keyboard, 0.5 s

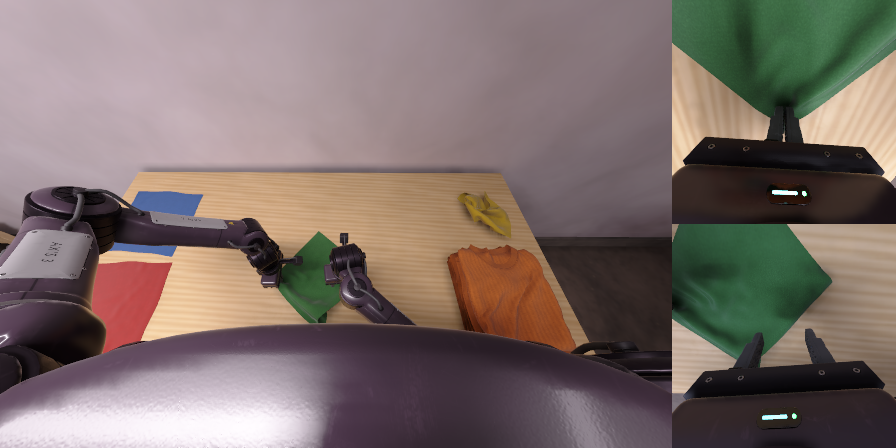R 24 699 217, 0 100 5, 99 0 11, 60. L -198 769 252, 0 100 1, 0 1 -100, 3. Base. Head 0 58. Camera 1593, 0 85 53, 100 0 0

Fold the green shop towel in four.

R> d21 f11 w104 k1 e1 L> z3
